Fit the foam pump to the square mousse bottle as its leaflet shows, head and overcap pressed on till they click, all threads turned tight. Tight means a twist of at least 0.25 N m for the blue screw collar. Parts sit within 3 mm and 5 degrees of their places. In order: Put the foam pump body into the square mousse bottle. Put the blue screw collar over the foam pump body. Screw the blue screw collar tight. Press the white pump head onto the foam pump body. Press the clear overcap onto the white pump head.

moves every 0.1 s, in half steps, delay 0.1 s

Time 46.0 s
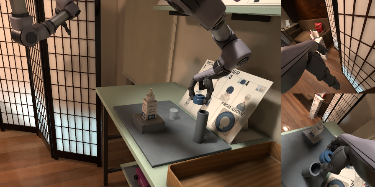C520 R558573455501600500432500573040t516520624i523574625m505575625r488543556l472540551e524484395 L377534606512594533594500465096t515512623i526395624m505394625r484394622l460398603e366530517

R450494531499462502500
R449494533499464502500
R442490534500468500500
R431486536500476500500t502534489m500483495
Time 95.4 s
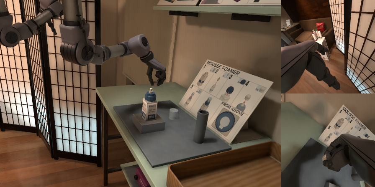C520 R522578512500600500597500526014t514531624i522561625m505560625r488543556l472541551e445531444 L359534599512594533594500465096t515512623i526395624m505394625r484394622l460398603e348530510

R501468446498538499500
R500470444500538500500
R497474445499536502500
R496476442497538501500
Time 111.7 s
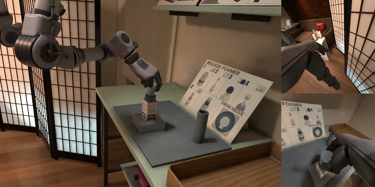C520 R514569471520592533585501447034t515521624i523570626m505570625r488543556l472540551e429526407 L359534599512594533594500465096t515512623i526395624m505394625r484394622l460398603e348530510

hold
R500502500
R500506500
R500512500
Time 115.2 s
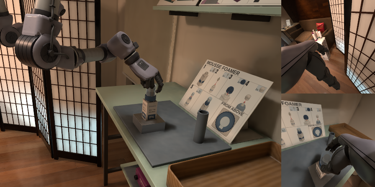C520 R514569471520592533585501447049t515515624i523579626m505579625r489540566l473538560e429526407 L359534599512594533594500465096t515512623i526395624m505394625r484394622l460398603e348530510

R495440491
R493428486
R488420482
R488422482
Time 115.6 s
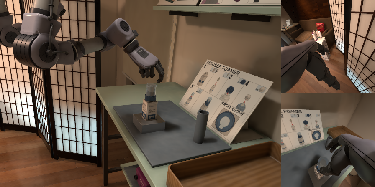C520 R512554468520592533584501446061t515509624i524585626m505585625r489540566l473538560e428525405 L359534599512594533594500465096t515512623i526395624m505394625r484394622l460398603e348530510

R490430483
R495450487
R498476495
R498492499
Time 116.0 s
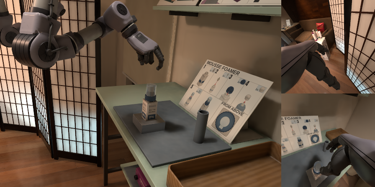C520 R511543466520592533585501447061t515509624i524585626m505585625r489540566l473538560e429525404 L359534599512594533594500465096t515512623i526395624m505394625r484394622l460398603e348530510

hold
hold
hold
hold
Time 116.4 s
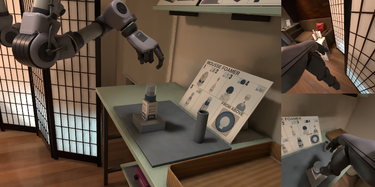C520 R511543466520592533584501447061t515509624i524585626m505585625r489540566l473538560e429525405 L359534599512594533594500465096t515512623i526395624m505394625r484394622l460398603e348530510

hold
hold
hold
hold
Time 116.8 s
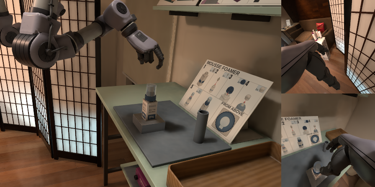C520 R511543466520592533584501447061t515509624i524585626m505585625r489540566l473538560e429525405 L359534599512594533594500465096t515512623i526395624m505394625r484394622l460398603e348530510

hold
hold
hold
hold
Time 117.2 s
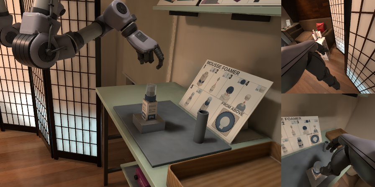C520 R511543466520592533584501447061t515509624i524585626m505585625r489540566l473538560e429525405 L359534599512594533594500465096t515512623i526395624m505394625r484394622l460398603e348530510

done
